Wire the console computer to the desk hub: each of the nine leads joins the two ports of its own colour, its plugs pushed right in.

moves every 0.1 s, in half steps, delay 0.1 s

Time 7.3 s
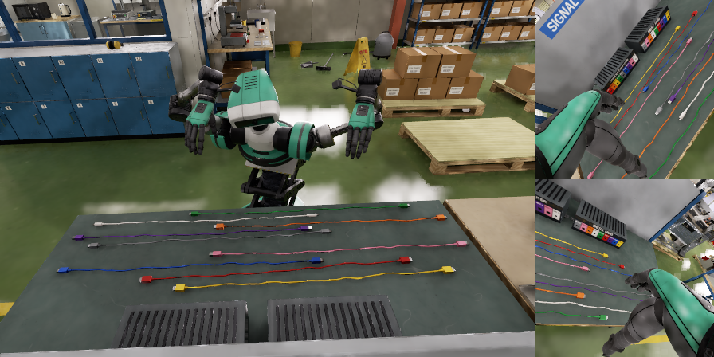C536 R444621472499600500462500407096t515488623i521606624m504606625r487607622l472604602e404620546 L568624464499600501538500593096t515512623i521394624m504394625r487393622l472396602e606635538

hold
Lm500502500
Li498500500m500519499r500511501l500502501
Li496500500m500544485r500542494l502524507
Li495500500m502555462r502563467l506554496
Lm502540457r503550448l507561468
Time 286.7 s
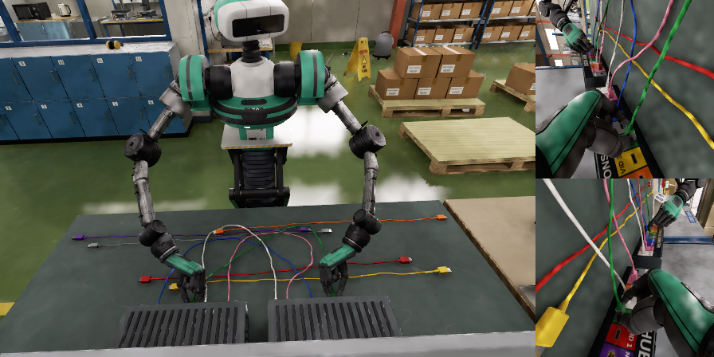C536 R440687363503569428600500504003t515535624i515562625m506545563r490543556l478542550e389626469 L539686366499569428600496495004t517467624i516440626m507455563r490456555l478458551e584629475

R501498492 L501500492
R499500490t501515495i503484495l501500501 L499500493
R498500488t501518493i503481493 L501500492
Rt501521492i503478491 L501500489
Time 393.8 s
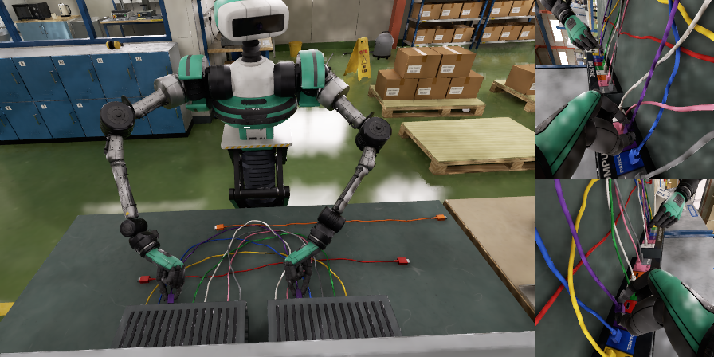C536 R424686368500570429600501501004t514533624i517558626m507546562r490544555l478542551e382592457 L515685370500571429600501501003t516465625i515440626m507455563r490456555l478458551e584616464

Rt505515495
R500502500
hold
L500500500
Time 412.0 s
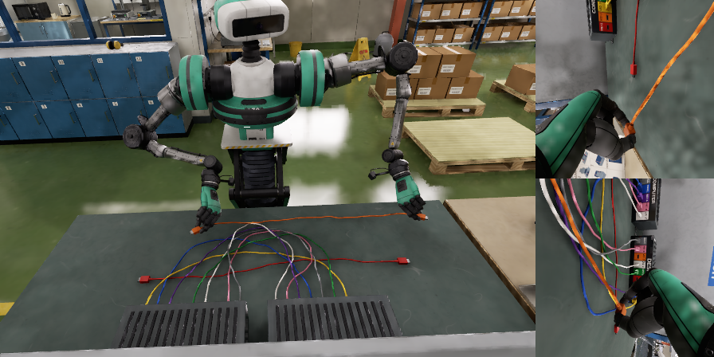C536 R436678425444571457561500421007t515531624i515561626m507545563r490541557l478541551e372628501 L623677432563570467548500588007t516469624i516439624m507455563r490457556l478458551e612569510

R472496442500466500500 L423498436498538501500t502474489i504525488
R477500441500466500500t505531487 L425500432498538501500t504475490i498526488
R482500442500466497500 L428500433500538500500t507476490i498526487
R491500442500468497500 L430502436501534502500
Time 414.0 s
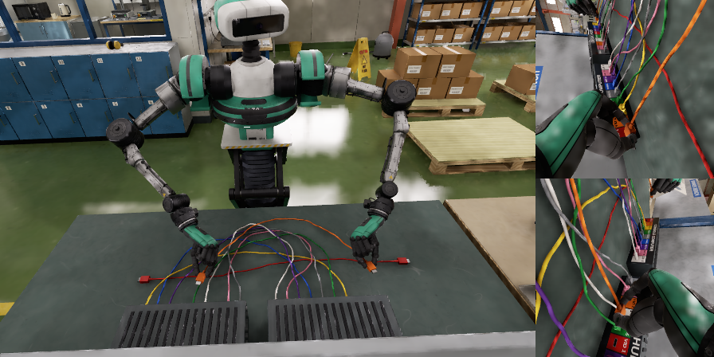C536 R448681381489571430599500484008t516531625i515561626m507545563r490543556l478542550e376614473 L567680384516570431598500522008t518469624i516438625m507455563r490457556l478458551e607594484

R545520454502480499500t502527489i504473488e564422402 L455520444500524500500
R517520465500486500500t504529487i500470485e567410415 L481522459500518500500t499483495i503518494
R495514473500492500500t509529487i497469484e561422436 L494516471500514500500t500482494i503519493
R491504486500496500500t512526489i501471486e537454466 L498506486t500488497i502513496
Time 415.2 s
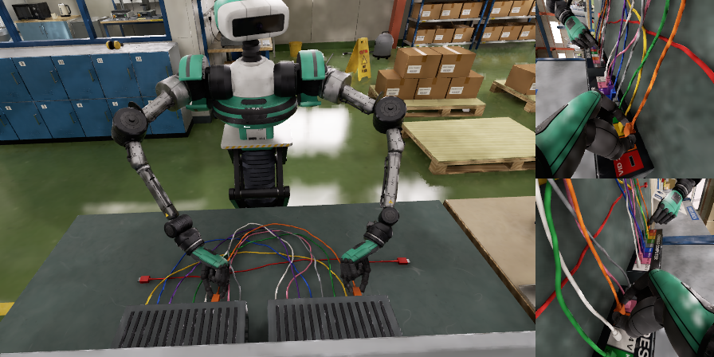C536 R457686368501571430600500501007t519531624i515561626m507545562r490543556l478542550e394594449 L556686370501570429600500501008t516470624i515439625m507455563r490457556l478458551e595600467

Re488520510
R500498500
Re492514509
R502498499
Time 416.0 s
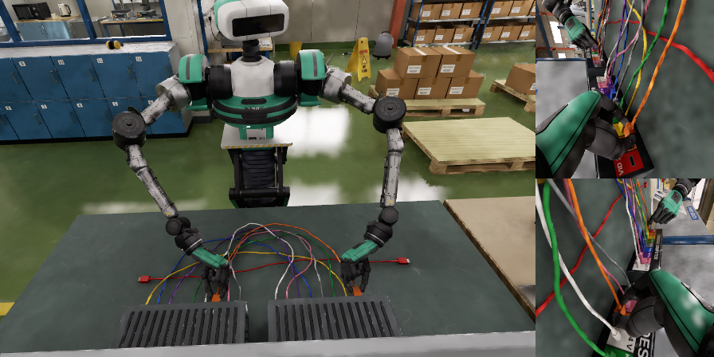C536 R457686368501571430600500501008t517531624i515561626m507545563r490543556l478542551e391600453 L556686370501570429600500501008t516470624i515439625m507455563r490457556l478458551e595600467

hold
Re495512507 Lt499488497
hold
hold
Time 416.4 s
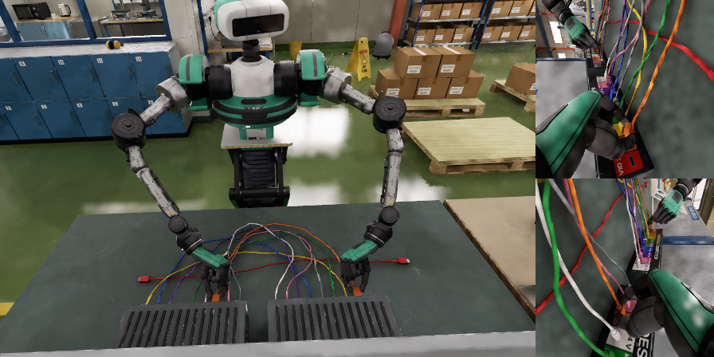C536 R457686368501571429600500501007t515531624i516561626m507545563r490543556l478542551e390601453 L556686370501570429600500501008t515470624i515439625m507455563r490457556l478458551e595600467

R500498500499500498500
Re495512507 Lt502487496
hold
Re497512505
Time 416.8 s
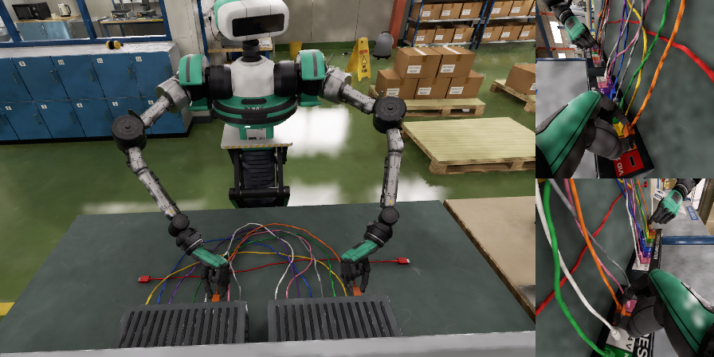C536 R457686368501571429600500501007t515531624i517561626m507545563r490543556l478542551e389603454 L556686370501570429600500501008t514470624i515439625m507455563r490457556l478458551e595600467

R502498499
Re496514508
hold
hold
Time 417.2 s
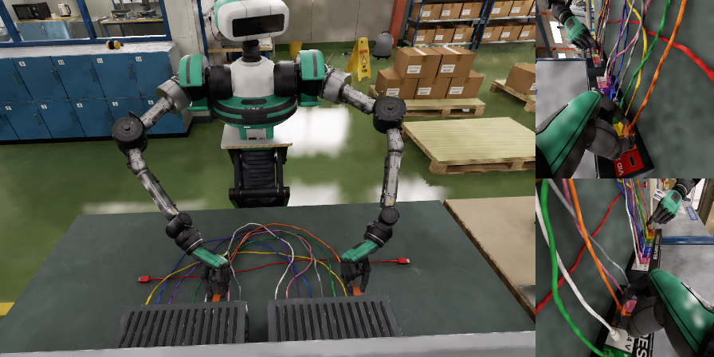C536 R457686368501571429600500501007t515531624i517561626m507545563r490543556l478542551e389606456 L556686370501570429600500501008t514470624i515439625m507455563r490457556l478458551e595600467

hold
hold
Re498508504
hold
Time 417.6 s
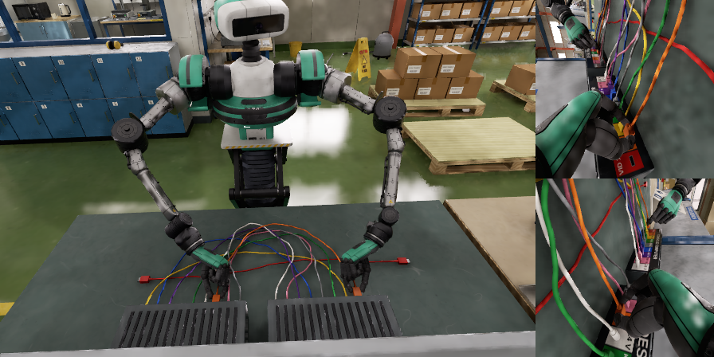C536 R457686368501571429600500501007t515531624i517561626m507545563r490543556l478542551e389606456 L556686370501570429600500501008t514470624i515439625m507455563r490457556l478458551e595600467

Re496520511
R500496500e496528517
Rt502515496e495532519
Re498534520
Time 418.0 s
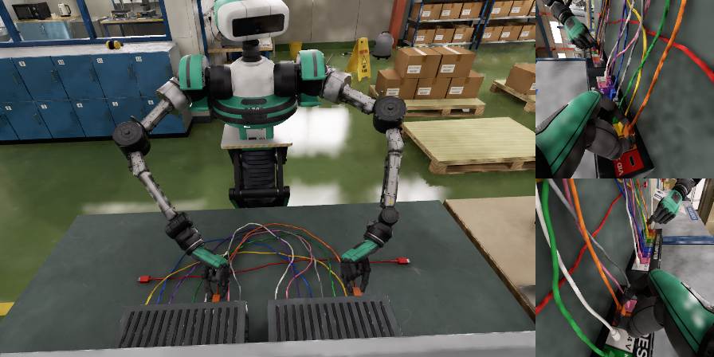C536 R457686368500571430600500501007t515531624i517561626m507545563r490543556l478542551e388611459 L556685370501570429600500501008t514470624i515439625m507455563r490457556l478458551e595600467

R500500500e501540523
Re502542524 Lt502488497
Re506544526
R500498500e509546526
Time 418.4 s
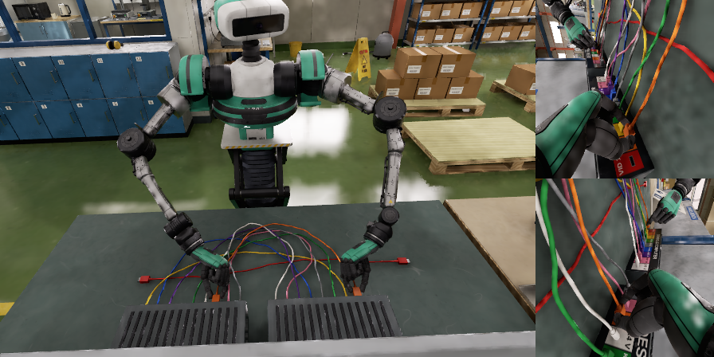C536 R457686368500571430600500501008t515531624i517561626m507545563r490543556l478542551e388618463 L556686370501570429600500501008t514470624i515439625m507455563r490457556l478458551e595600467

Re513546528
Re517548527
R499498498e523546528
Re521536522
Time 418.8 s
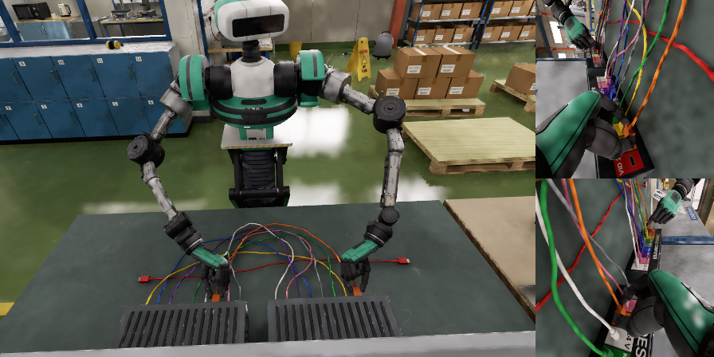C536 R457686368501571430600500501008t515531624i517561626m507545563r490543556l478542551e391628469 L556686370501570429600500501008t515470624i515439625m507455563r490457556l478458551e595600467

Rt503515495i501485495
hold
hold
hold
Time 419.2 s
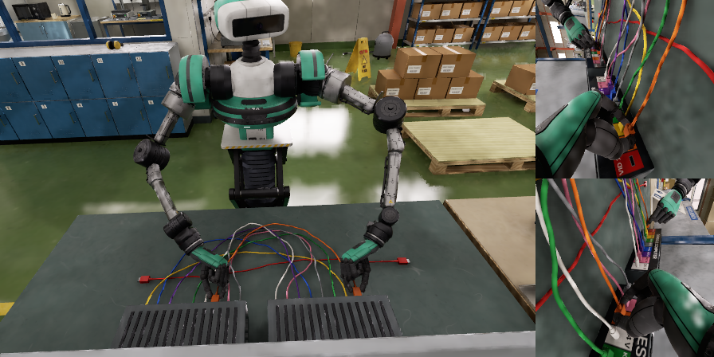C536 R457686368501571430600500501007t517531624i515561626m507545563r490543556l478542551e394632471 L556686370501570429600500501008t515470624i515439625m507455563r490457556l478458551e595600467

R500502497497498500500 L501500492501500502500
R502506493496494501500 L501502483
R504508492496492501500 L502502477503500503500
R504506492498492501500 L500502479
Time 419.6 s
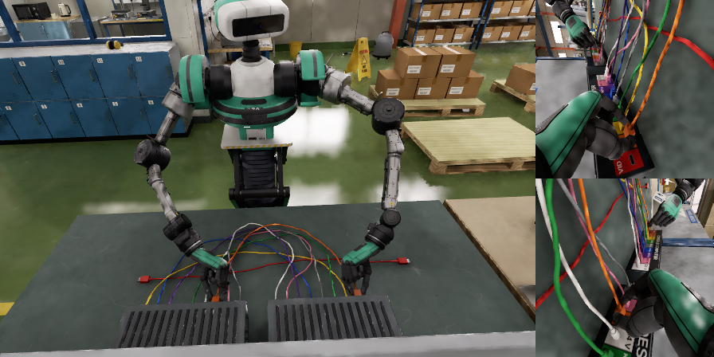C536 R457686367502570428600501504007t517531624i515561626m507545563r490543556l478542551e394633471 L556686367500571430600501501008t515470624i515439625m507455563r490457556l478458551e593600465

R501504492 L501502483
R499500490t500515495 L501500489500498500500
R501500492 L501498492
R501498492 L499498493
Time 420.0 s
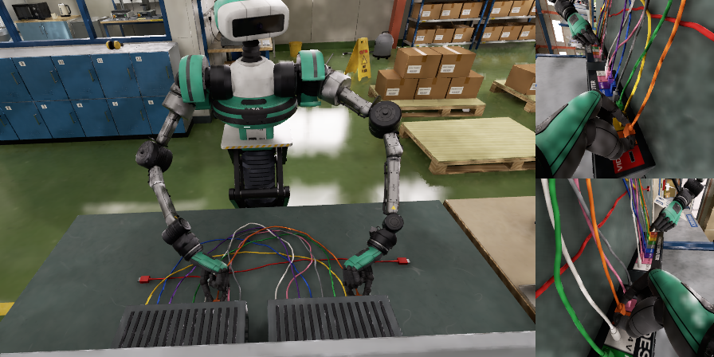C536 R458687365504570428600501507007t516531624i515561626m507545563r490543556l478542551e397633469 L557686364500572430600502501008t515470624i516439625m507455563r490457556l478458551e590602463

R498500491 L499500490t502486496i502514495
R498500491 L501500489t502482494i503517493
R499500490t501517495i503483494 L501500486t502479493i503519492
R498500488t501520494i503480493 L501500486t502476491i504521491
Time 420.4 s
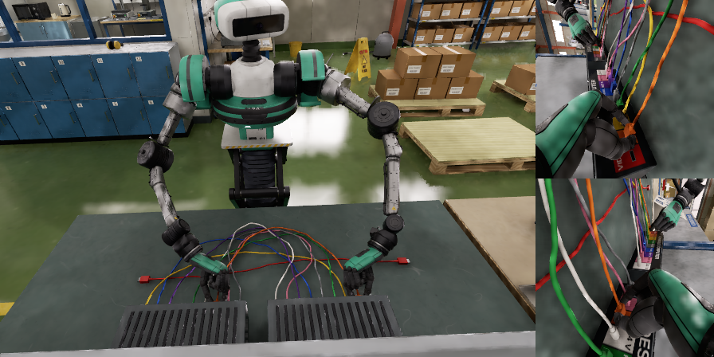C536 R458687364504569428600501507007t516531624i515561626m507545563r490543556l478542551e398633468 L557686363499572430600502501008t516470624i516440624m507455563r490457556l478458551e589602462

Rt501523492i504477491 Lt502473490i504523490
Rt501525490i505474489 Lt502470488i505526488
Rt501528489i505471487 Li503526487
Rt502530487i506469485
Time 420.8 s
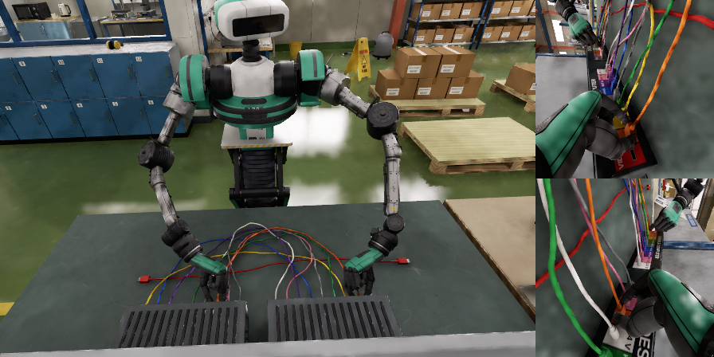C536 R458687363504570428600501507007t517532624i516561626m507545563r490543556l478542551e398632468 L557686363499572430600502501007t516470624i517441624m507455563r490457556l478458551e588602461

hold
hold
R499500490498498501500t502531486i506467484 L500500487500502494500t502469486i505528486
R497500490498496504500t502533485i506465482 L500500487499502490500t503467485i506529485
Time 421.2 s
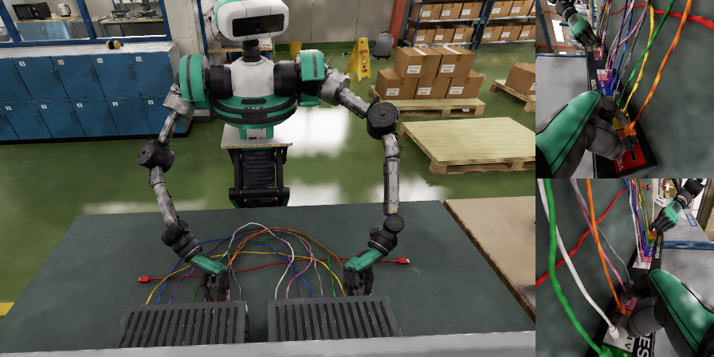C536 R458687363504570428600501507006t517532624i516561626m507545563r490543556l478542551e398632468 L557686363500572430600502501007t516470624i516441624m507455563r490457556l478458551e588602461

R497500490500496506500 L503500487499502498500
R495502488500496506500 L504502489501502510500t502467486
R498502488500496506500 L503502487499502508500
R498502488498496504500 L500502487498502501500
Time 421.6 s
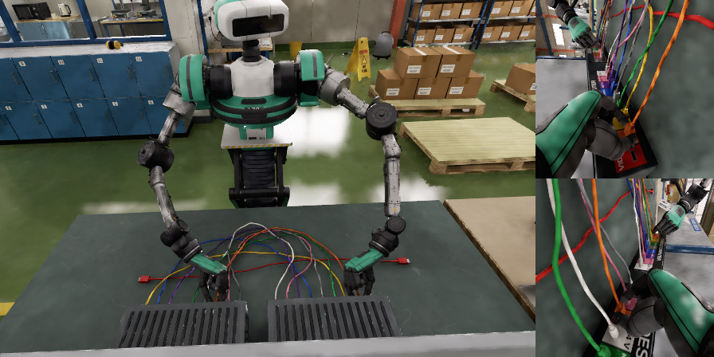C536 R457687363504570428599505511006t517532624i516561626m507545563r490543556l478542551e399632467 L557686362497572431600503499007t517470624i516440624m507455563r490457556l478458551e587603461

R500502487498498504500 L500502487499502490500
R501502489498498504500 L497500487499502483500
L498500486499500490500
R498500488 L501500486500498503500
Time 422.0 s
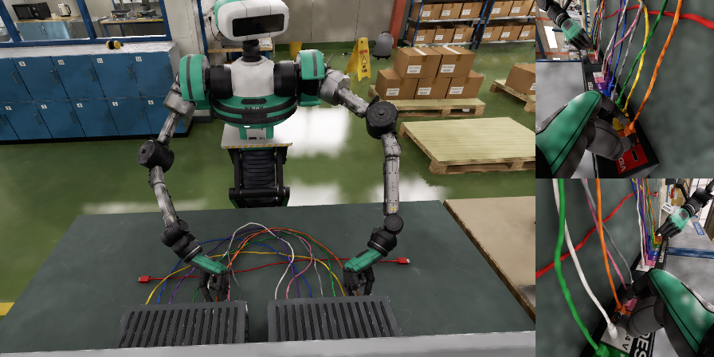C536 R457687363504569428599508513006t518532624i516561626m507545563r490543556l478542551e399631466 L557686362501572430600496497007t518470624i516441624m507455563r490457556l478458551e587601460

L503502487
hold
hold
Rt500535483i507463480 L503500487499500496500t500465484i506531483
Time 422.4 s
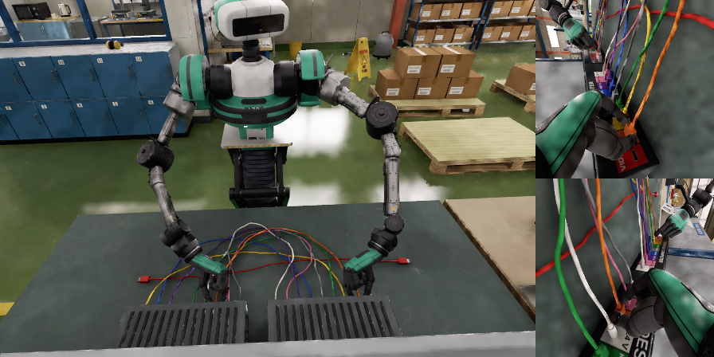C536 R457687363504569428599508513006t518532624i516561626m507545563r490543556l478542551e399631466 L557686362500572430600498497007t518470624i516441624m507455563r490457556l478458551e587602460

L501500486499500493500
L503502487499500498500i506532483
R498502488 L505504488500500506500
R498502486500498503500 L504506486501498510500
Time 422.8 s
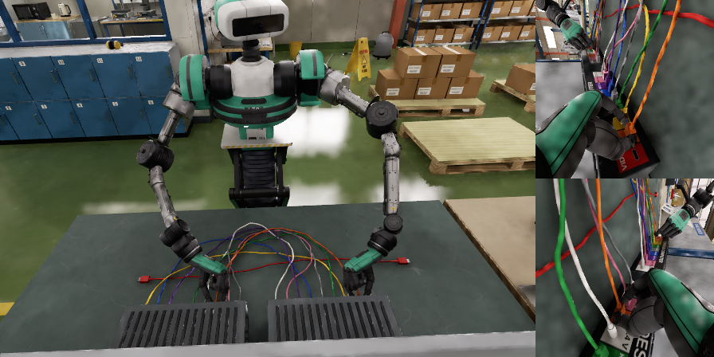C536 R457687363504569428599508513006t517532624i516561626m507545563r490543556l478542551e399631466 L557686362500572430600497497007t517470624i517441624m507455563r490457556l478458551e587601460

R499502483500496503500 L501504486499498511500
R497500481498496504500 L498502486500500503500
R498500478500496506500 L497500484499500493500
R498500478500496506500 L497500484499500490500
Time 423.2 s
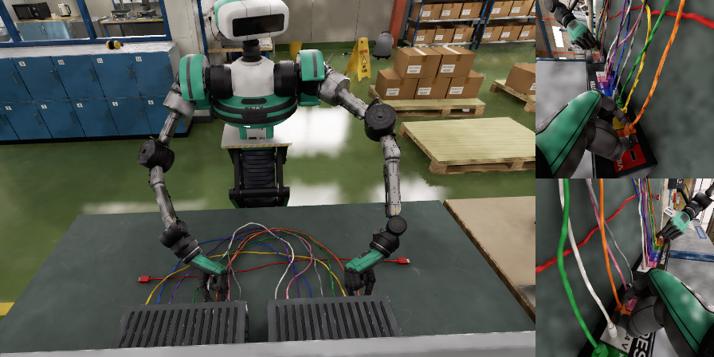C536 R457687363505570428598510516006t518533624i516561626m507545563r490543556l478542551e400630465 L557686362498572430600499497007t516470624i517441624m507455563r490457556l478458551e586603460

R496502477498498504500 L499500483499500493500
R498502476497498505500 L500502482499500498500
R498502476497498505500t502535484 L500502482500498503500
R498502476
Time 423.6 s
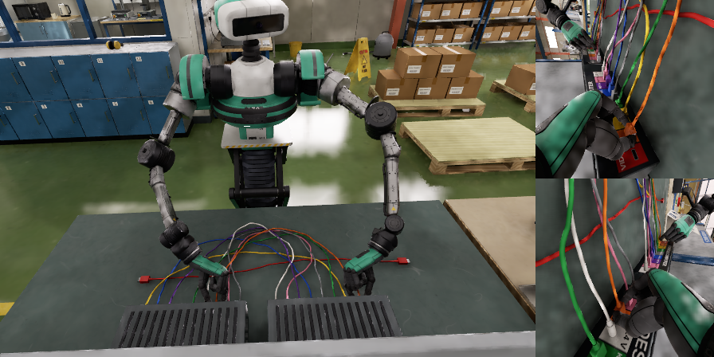C536 R457687362504569428597514519006t519533624i515561626m507545563r490543556l478542551e401630464 L557686362500572430600497497007t516470624i517441624m507455563r490457556l478458551e586602460

hold
R496504483500500500500 L501502483
hold
Rt499534484
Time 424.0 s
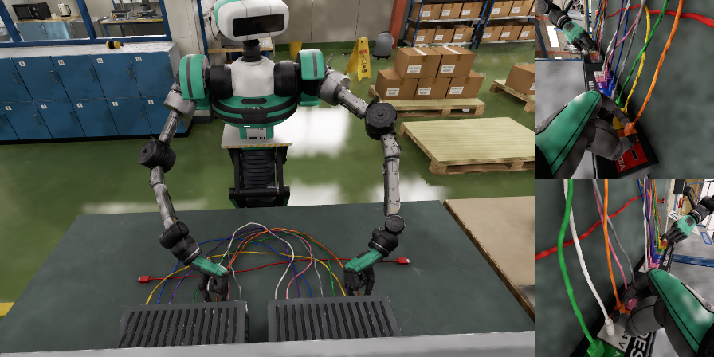C536 R457687361505569428597514520005t521533624i515562626m507545563r490543556l478542551e402630463 L557686362500572430600498497007t516470624i517441624m507455563r490457556l478458551e586602460

R496504485
R496502493 L500502479500500503500
R497500500 L502502477498500504500
L501502476498498504500t503465484i505531484
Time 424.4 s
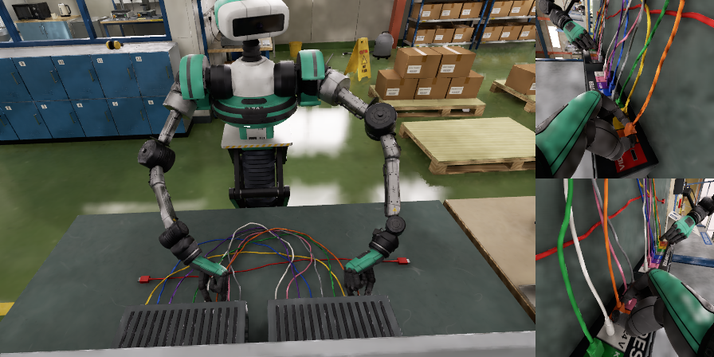C536 R457687361504569428597514519005t520533624i515562626m507545563r490543556l478542551e401630463 L557686362498572431600500497007t517470624i517441624m507455563r490457556l478458551e586603459

L502502475
L501502476497498497500
R497502497 L500502479498500494500
L502504477
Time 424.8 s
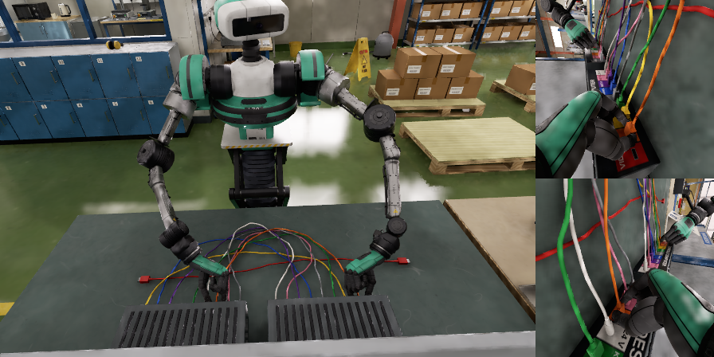C536 R457687362504569428597514519006t520533624i515562626m507545563r490543556l478542551e400630463 L557686361498572430600500497007t518469624i516440624m507455563r490457556l478458551e585603459

L503504479500498500500
hold
hold
L503506482497498497500
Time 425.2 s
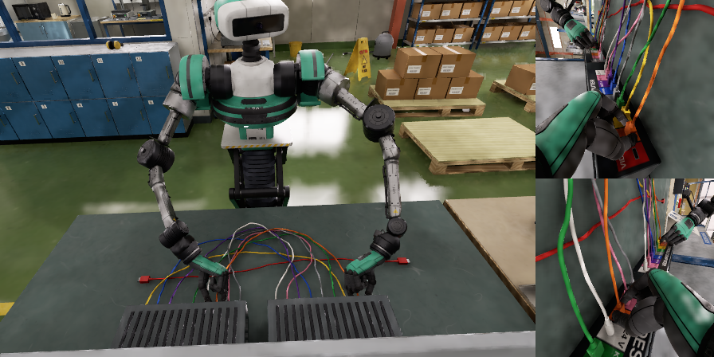C536 R457686362504569428597514519006t520533624i515562626m507545563r490543556l478542551e400630463 L557686360498572431600500497006t519469624i516440625m507455563r490457556l478458551e585603459

L505506481498498494500
L505508481
hold
L502506480498498501500
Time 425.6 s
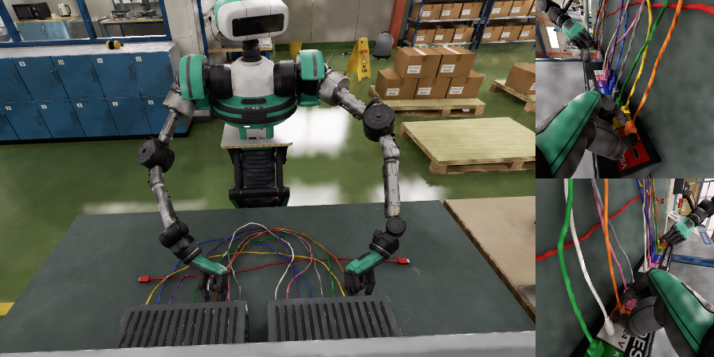C536 R457686362504569428597514519006t519533624i515562626m507545563r490543556l478542551e400630463 L557686360499572431600498497006t519469624i516440625m507455563r490457556l478458551e585603458

L502504480500498503500
L503506479
Rt499535483i508462479 L505506481497498497500
L503506482
